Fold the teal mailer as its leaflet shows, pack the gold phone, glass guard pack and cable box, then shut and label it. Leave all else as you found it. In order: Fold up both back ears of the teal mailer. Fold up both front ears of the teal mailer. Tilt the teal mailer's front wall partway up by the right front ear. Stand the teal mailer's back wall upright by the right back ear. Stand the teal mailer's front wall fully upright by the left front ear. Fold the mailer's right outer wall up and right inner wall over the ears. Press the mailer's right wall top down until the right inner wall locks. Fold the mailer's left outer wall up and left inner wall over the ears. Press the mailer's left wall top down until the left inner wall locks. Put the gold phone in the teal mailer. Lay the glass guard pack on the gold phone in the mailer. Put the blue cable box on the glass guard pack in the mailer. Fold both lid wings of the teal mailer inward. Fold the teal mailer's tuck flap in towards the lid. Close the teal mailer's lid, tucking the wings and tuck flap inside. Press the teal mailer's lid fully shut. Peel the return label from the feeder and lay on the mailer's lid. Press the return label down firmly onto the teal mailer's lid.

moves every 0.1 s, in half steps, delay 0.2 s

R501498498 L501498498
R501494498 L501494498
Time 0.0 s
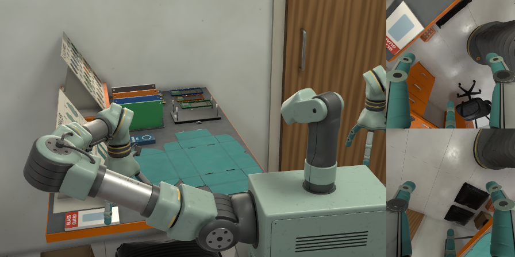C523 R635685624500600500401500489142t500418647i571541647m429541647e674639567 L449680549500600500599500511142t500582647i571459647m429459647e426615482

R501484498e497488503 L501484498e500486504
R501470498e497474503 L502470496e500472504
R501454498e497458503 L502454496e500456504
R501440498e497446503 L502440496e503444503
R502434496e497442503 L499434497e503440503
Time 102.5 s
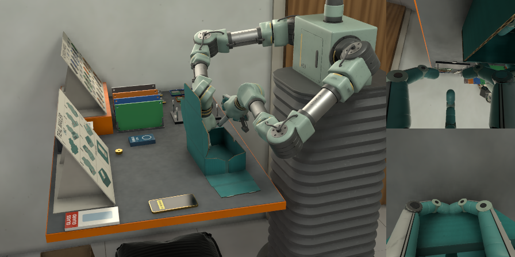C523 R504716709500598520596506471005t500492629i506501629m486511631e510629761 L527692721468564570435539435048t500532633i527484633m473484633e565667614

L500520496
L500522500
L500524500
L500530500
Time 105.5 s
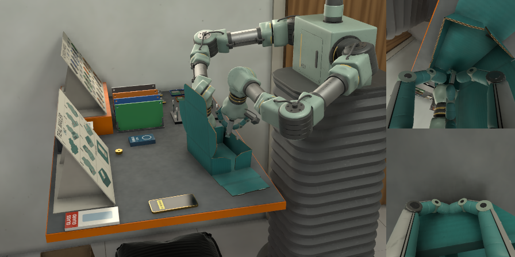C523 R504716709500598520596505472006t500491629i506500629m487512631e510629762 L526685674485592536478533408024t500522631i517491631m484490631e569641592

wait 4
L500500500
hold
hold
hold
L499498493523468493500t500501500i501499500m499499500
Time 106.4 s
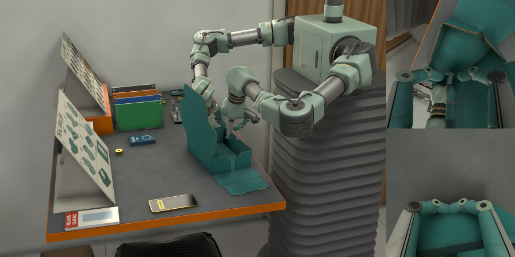C523 R504716709500598520596505472006t500491629i506500629m487512631e510629762 L526685672486593535480532407030t500523633i520489633m481489633e569640592

L500500485547436484500e574568461
L502506477568414471500e607594452
L504512471577408465500m499500500e624606459
L506514472581412455500
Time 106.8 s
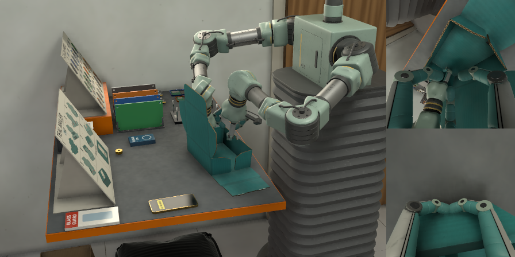C523 R504716709500598520596505472006t500491629i506500629m487512631e510629761 L526685671483588545500546411032t500524633i521488633m480488633e573644589

L508516473584416450500
L505514474587424443500
L502516470590432437500
L495520467592440432500
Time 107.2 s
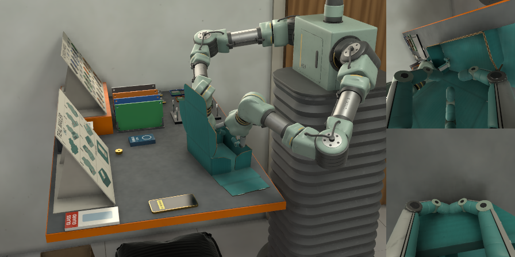C523 R504716709500598520596505472006t500491629i506500629m487512631e510629762 L526687667472563573556572460032t500524633i521488633m479488633e598665584

L488526468588450432500
L488528477564466450500
L494528489
L499524497
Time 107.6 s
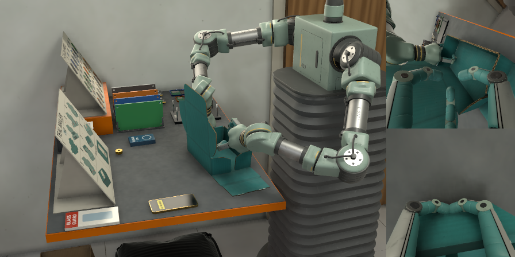C523 R504716709500598520596505472006t500491629i506500629m487512631e510629762 L525690662466535587585552513032t500524633i521488633m479488633e611677588

L501522503t500497500i498502500m503501500
L501516503t500495498i494503497m506504497
L501512503t500497500i497502500m503502500
L500510500t500498499i496502498m504503498
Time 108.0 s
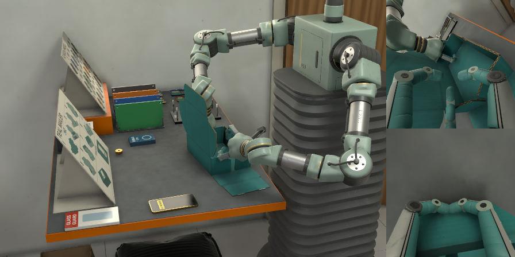C523 R504716709500598520596505472006t500491629i506500629m487512631e510629762 L525694662464531588586547518027t500521632i519489632m481489632e613680590

L500512500t500493496i490506493m511506493
L502512501t500487492i481511486m519511485
L502512501t500483489i478513481m522513480
L500512500t500487493i483509488m516509488
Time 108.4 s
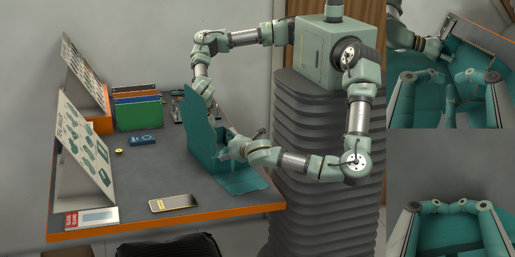C523 R504716709500598520596505472006t500491629i506500629m487512631e510629761 L525695662465531588587547518011t500515629i511493628m489494628e613680590

L500512500t500489495i484508488m516508489
R504516506508494501500 L500514500t500488494i483509487m517509487
R504516506506486501500 L500516500t500487492i481510484m518510484
R505516504506478501500 L500518500t500486491i480510483m519511483
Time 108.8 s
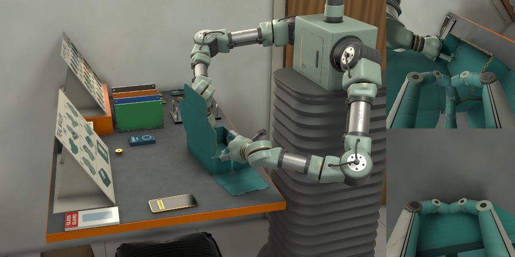C523 R504716709500598520596505472006t500491629i506500629m487512631e510630761 L525695662464531588586547518000t500508627i507497627m494497627e613680590

R503516503506474501500 L500520500t500485489i479511481m520512481
Li479511480
L499518502t500484487i478512478m521513478
R503516503505494502500 Li477512478
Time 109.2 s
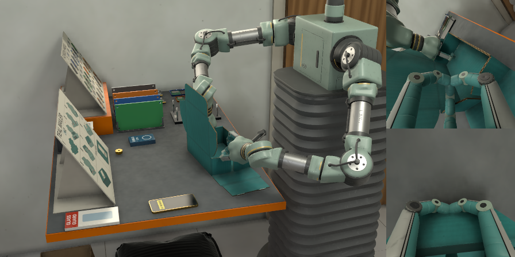C523 R504716709498598520598505483006t500491629i506500629m487511631e510629761 L525696661464532588586548518000t500506630i507497630m496496630e613680590

hold
Lt500484486i477513477m521514477
Lt500483486i476513476m522514476
R503516503506498501500 L499506502t500487488i480511480m518512480
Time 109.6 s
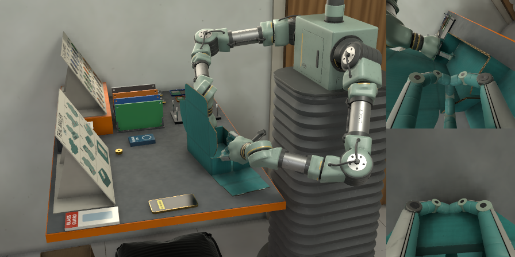C523 R504716709497598519599506485006t500491629i506500629m486511631e510629761 L525696662464532588586548518000t500506631i507497631m496496630e613680590

R503516503506502501500 L500484500t500501497i495502493m503504493
L507462523499504508500t500519501i514491500m484492500
R503516503505502502500 L522444563489510524500t500524503i521487502m477488502
L539438603477516540500t500522504m479488504
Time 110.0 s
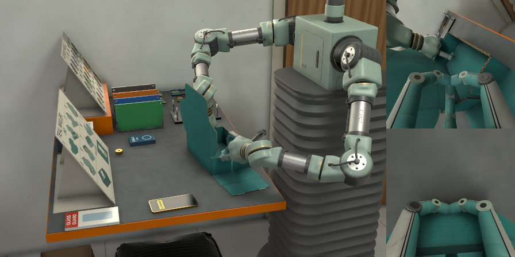C523 R504716709498598520598505483006t500491629i506500629m487511631e510629761 L525695662464532588586548518002t500511630i508496629m493496629e613680589

L552444629468520551500i512493502
L554454638461526563500e456514529
L548464642453532575500t500501500e442536560
L530478638444538585500t500500499e427552590
